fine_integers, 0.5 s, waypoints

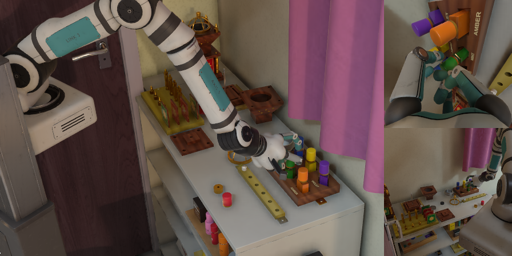R 511 -481 87, 73 -13 -67, -3 97 -22, 31, tips 0 -27 147, -22 7 87, -9 -14 111, -16 22 147, -39 -13 146. Base. Camera -594 -1286 1115, 57 61 -55, 69 -72 -8
51129,-48092,8736,-1471,23104,-2490,3085,0,-2665,14669,-2153,734,8714,-936,-1413,11135,-1580,2151,14680,-3869,-1299,14645,0,0,0

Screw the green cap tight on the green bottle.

51131,-48433,8666,-7665,21699,380,3270,0,-2658,14670,-2013,655,9335,-1150,-1644,10477,-1581,2138,14684,-3862,-1301,14640,3,1,0
